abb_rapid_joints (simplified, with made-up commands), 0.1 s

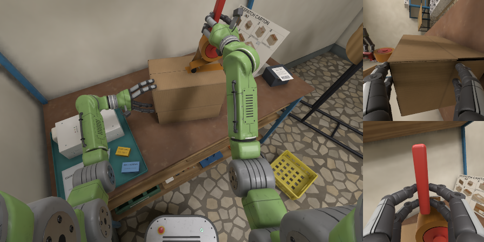R joints -5 -3 68 65 20 -47 110, 744 -120 453, 99 17 -1, 16 -96 -24, 16, tips 18 -16 147, 18 16 146, -18 18 146, -18 -14 145. L joints 20 13 30 56 113 -110 -46, 627 134 183, 36 -91 -20, -8 19 -98, 126, tips 18 74 147, 18 -75 146, -18 -75 147, -18 74 147. Torso joints 667. Base. Head 0 55. Camera 106 0 743, 57 0 -82, 0 -100 0
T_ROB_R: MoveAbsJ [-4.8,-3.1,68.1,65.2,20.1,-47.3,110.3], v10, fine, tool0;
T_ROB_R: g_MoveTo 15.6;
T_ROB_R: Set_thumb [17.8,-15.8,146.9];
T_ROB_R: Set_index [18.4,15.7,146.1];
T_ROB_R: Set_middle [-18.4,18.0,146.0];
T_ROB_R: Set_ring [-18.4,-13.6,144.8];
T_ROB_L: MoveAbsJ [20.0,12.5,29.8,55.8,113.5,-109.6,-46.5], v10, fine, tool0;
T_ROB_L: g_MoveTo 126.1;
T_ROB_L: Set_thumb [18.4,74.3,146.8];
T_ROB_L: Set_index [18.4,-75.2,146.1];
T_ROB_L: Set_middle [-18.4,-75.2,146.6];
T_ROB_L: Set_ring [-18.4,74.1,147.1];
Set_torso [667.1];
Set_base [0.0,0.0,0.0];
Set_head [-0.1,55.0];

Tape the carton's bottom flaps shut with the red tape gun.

T_ROB_R: MoveAbsJ [-7.8,-3.0,68.1,65.3,15.5,-47.5,110.9], v150, fine, tool0;
T_ROB_R: g_MoveTo 1.1;
T_ROB_R: Set_thumb [17.4,9.1,134.8];
T_ROB_R: Set_index [22.4,-15.3,130.1];
T_ROB_R: Set_middle [-14.4,-16.0,127.0];
T_ROB_R: Set_ring [-14.4,16.4,127.8];
T_ROB_L: MoveAbsJ [20.0,13.0,28.7,54.8,112.9,-108.9,-48.1], v80, fine, tool0;
T_ROB_L: g_MoveTo 123.0;
T_ROB_L: Set_thumb [18.4,74.2,146.8];
T_ROB_L: Set_index [18.4,-74.4,146.6];
T_ROB_L: Set_middle [-18.4,-74.4,147.0];
T_ROB_L: Set_ring [-18.4,74.0,147.2];
